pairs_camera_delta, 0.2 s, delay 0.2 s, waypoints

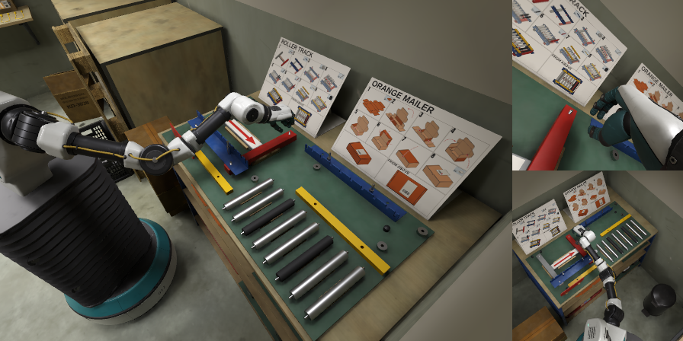R 104 -165 1009, 33 50 80, 75 -65 9, 18, tips 14 30 125, 24 63 126, 6 63 125, -10 40 66, -22 39 59. Base. Camera 757, -6 -68 -73

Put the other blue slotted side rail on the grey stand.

position x=+1 y=+1 z=+0 rotation rx=-0.2 ry=-0.6 rz=+0.3 grip=-1 thumb thumb_x=+0 thumb_y=+0 thumb_z=+0 ring ring_x=+0 ring_y=+0 ring_z=+0 little little_x=+1 little_y=+0 little_z=-1 | base forward=-12 left=-46 turn_left=+0.0
